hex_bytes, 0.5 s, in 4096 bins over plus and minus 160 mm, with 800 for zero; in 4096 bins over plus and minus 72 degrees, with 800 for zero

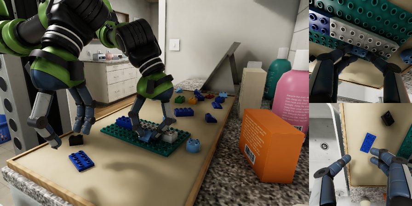R -159 157 311, 0 100 0, 37 0 93, 43, tips 0 -31 145, 12 30 147, -12 30 147. L -15 210 421, -15 98 -14, 94 10 -33, 19, tips 0 18 145, 12 -23 146, -12 -13 144. Base. Camera 251, 0 30 95, 100 0 0

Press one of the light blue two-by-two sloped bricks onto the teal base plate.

800800800800800800A958008008008008008008008008007F8802807800800800FAD8007C47F180085F7D880083F7ED800800800
